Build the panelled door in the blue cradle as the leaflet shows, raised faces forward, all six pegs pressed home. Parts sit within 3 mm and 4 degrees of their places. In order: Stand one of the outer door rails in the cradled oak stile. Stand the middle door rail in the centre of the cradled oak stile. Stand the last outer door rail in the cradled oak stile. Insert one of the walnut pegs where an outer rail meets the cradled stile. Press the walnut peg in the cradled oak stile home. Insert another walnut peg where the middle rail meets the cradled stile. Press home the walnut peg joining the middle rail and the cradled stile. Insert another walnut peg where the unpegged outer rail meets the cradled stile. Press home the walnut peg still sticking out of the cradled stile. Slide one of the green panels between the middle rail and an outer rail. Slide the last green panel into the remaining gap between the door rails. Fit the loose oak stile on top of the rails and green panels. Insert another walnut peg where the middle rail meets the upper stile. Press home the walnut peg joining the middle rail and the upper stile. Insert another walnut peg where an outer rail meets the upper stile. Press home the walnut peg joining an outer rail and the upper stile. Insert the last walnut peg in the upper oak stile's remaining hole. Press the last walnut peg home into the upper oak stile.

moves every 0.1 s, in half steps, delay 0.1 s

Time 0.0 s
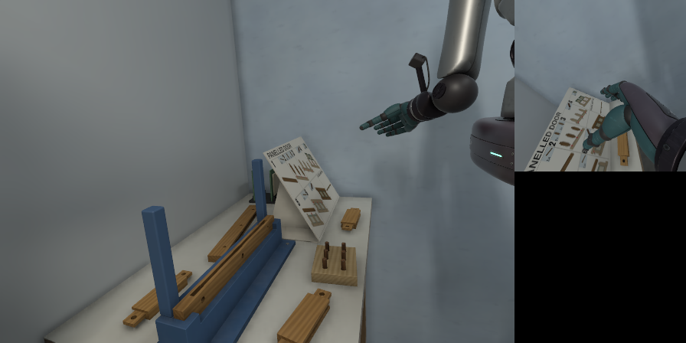C512 R579516448427537558562501578096t515488623i521606624m504606625r487607622l472604602e619416408

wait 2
Ri501500500r500489501l500498501
Ri502500500m501500500r500458494l502476507
Ri502500500m502500500r502437467l506446496
Rm502500500r503450448l507440468
Rl505463455
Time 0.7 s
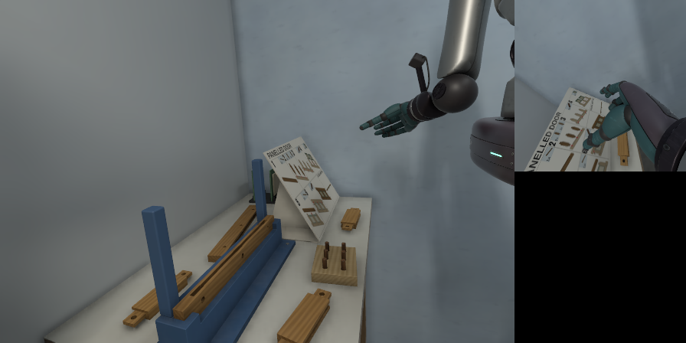C512 R579516448427537558562501578096t515488623i523605624m505606625r488561613l474575609e619416408

Rr501497480l501490465
Rl500500486
Rt500501500i500499500m500499500r500501495l500501494
R478506490500492496500t500505501i500494501m500495500
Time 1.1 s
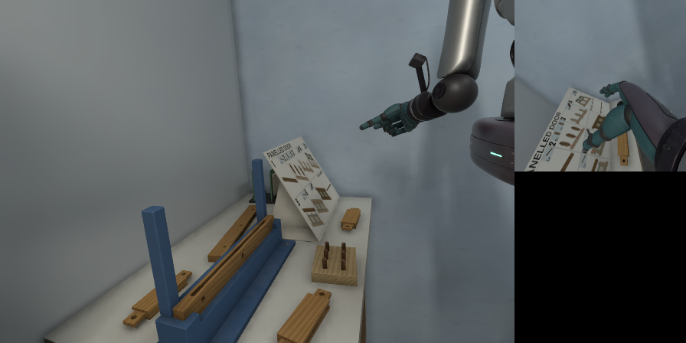C512 R579516448427537558562501578096t515488623i523605624m506606625r490539570l478538562e619416408

R441514475501478487500t500505501i500493501m500494500
R405524462501464479500t500508501i501493501m500489500
R385530454503456475500t500508500i501494500m500494500
R378536449503454475500t500507500i500496500m500499500
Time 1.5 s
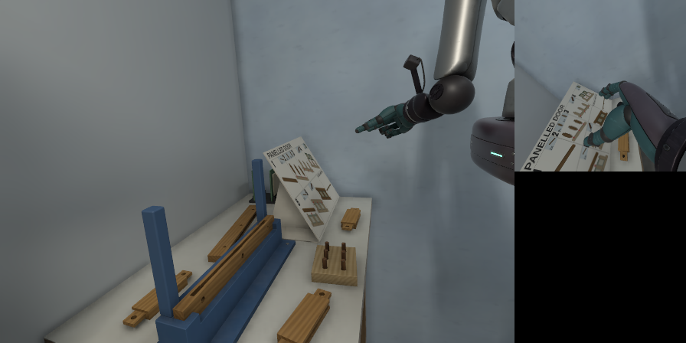C512 R570519445424542549553497585086t515496624i524597626m506597625r490540566l479539560e613418412

R377538447503454475500t500515501i499492501m500494500r500500498l500500499
R378540445504454474500t500506500i500495500r499500500l501500500
R378542443504454474500t500504500r500500501
R378542443505452474500t500500499i500498499m500495500r500500501
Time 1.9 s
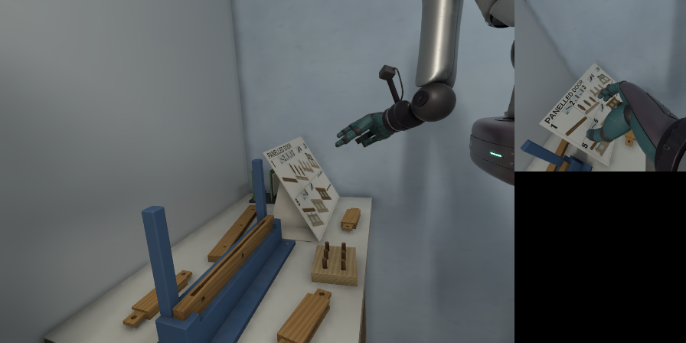C512 R550525436420552530530490595067t515507625i523589626m506591625r490540566l479539559e601422415

R379544441505452476500t500502500i500500499m500498500
R378544439505452474500t501522498i499490500m500489499r500500498l500500498
R376546438505454474500t500503500i500497500m500498500r500500499l499500500e428524498
R374546437505454474500t500495500i501500500r500500501l500500501
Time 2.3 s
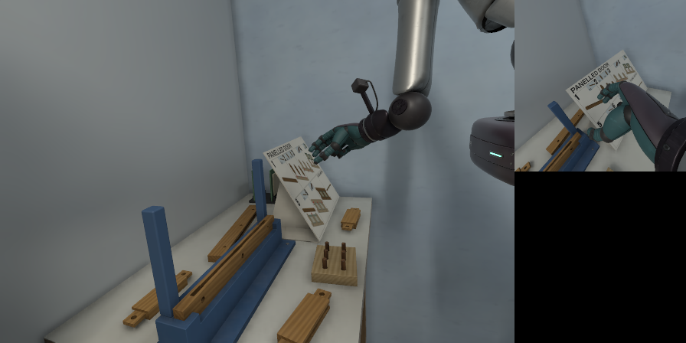C512 R531533426423563512503485599050t516518624i523583625m506583625r490540565l479539559e589426416

R372548437505454474500i501503500r500500501l500500501
R372548437507454475500
R370548436507454475500
R370546438509454476500
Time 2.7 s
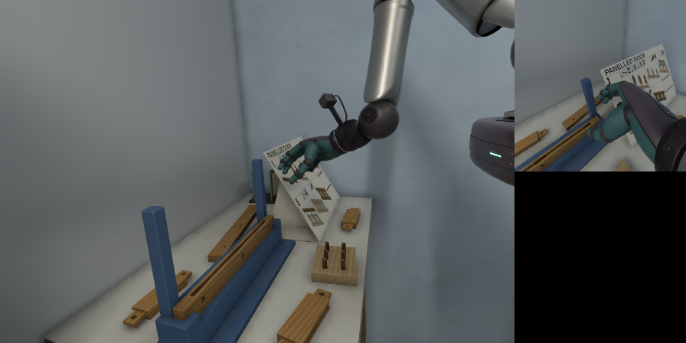C512 R513540418430572497479483596062t515509624i524586625m506586625r490540566l478539560e580429415

R367546439507456475500
R366546441510456474500
R366548443510458474500
R366546443510456474500
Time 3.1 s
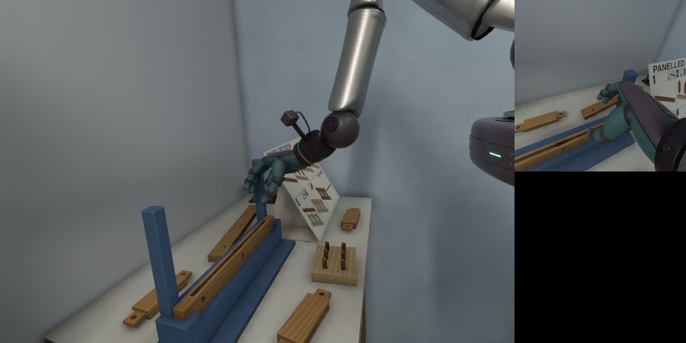C512 R490549407445582484452484586062t515508624i524586625m506586625r490540566l478539560e564434409

R366548443510458474500
R366546443512458475500
R366548441512458475500
R366548441512458475500
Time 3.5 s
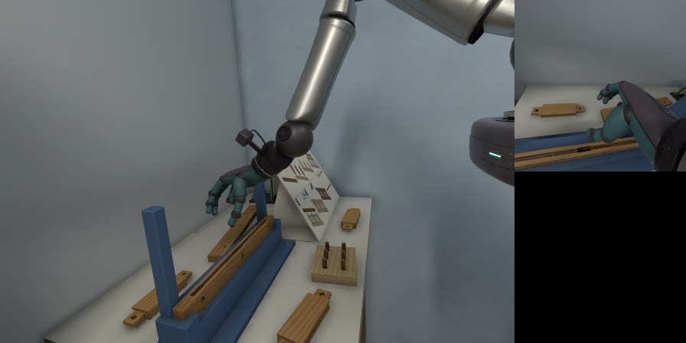C512 R469557398462590478431488572062t515508624i524586625m506586625r490540566l478539560e551440399

R367550439514458475500
R372552438514458475500
R376552438516458476500
R401560445514464480500
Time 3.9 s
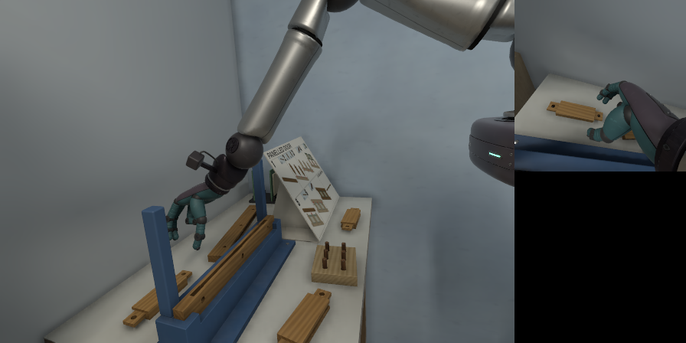C512 R449566388480595477416495553062t515508624i524586625m506586625r490540566l478539560e536451381

R433570457510476485500
R467566475507486492500
R487544489
hold
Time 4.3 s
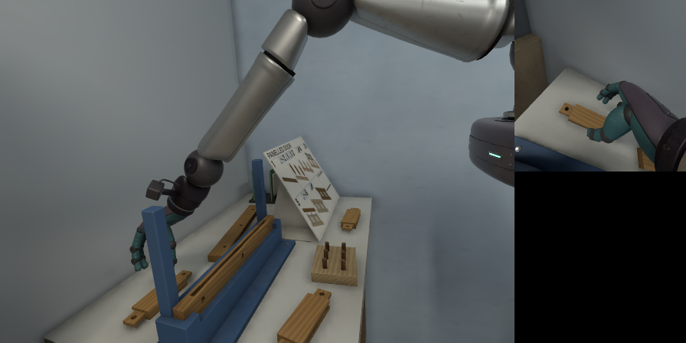C512 R438577382492598481409501541062t515508624i524586625m506586625r490540566l478539560e529464371

hold
hold
hold
hold
hold
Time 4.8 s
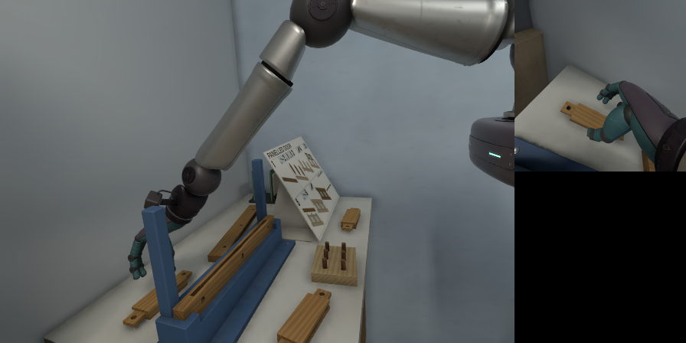C512 R437578382492598481409500540062t515508624i524586625m506586625r490540566l478539560e528464371

hold
R505496504
hold
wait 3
R500518500
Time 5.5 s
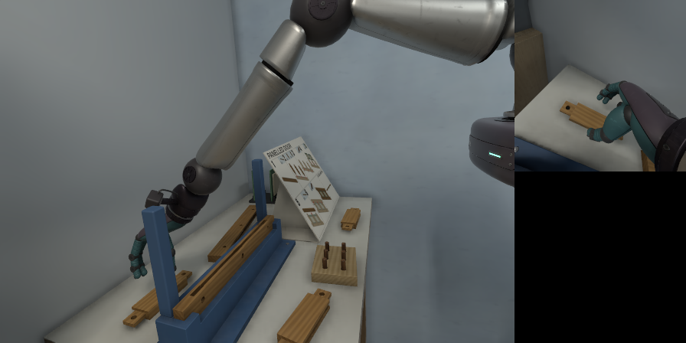C512 R438578382492598481409500540062t515508624i524586625m506586625r490540566l478539560e528464371

R497536497498502499500
R497550497
R497550497
R500544500
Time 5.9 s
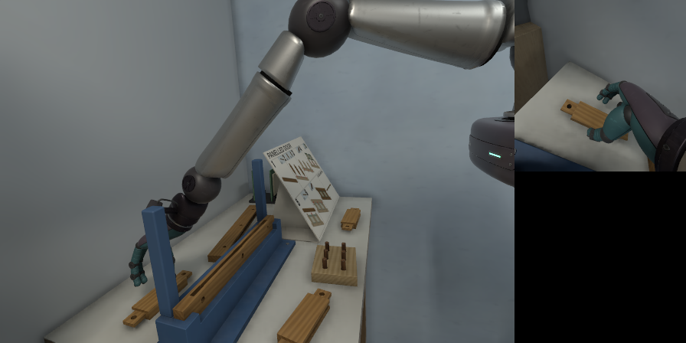C512 R437584382492598481409501541062t515508624i524586625m506586625r490540566l478539560e527468371

R502538501t500506500i500495500m500495500
R504528501
R502516501t500506500i500495500m500495500
Rt500504500i500495500m500495500
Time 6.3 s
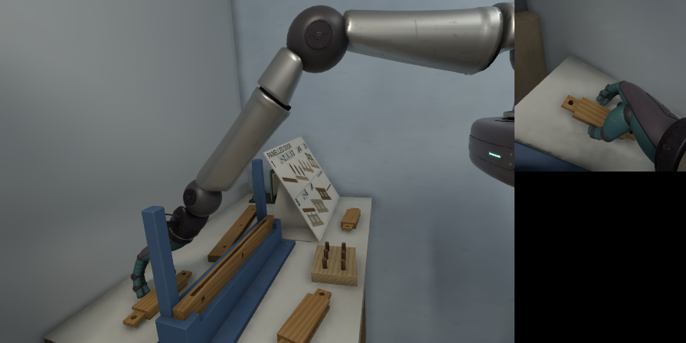C512 R437590381492598481409501541052t515513624i524581625m506581625r490540566l478539560e526475371

Rt500504500i500495500m500495500
Rt500504500i500495500m500495500
Rt500504500i500495500m500495500
Rt500504500i500495500m500495500
